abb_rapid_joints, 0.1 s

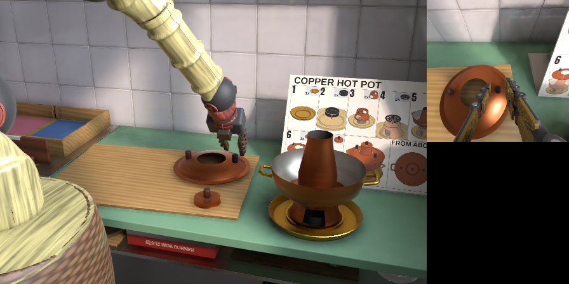R joints 28 4 85 51 84 20 72, 692 -238 875, 66 4 -75, 6 -100 0, 34. Torso joints 260. Camera -525 -562 1419, 88 28 -39, 29 -96 -3
MoveAbsJ [27.7,4.1,84.8,51.3,83.7,20.5,72.5], vmax, fine, tool0;
g_MoveTo 34.2;
Set_torso [260.4];

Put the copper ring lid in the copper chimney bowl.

MoveAbsJ [27.3,7.5,86.1,47.2,85.6,20.2,70.6], vmax, fine, tool0;
